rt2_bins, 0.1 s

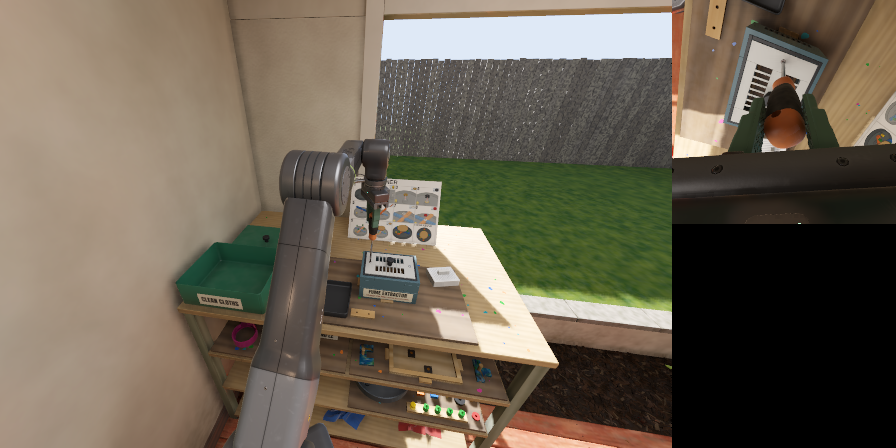R 527 -462 1144, 0 -2 -100, 99 -16 1, 33. Camera -87 -40 1577, 77 -37 -52, -43 -90 0

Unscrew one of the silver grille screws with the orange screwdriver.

0 128 128 128 128 129 173 201
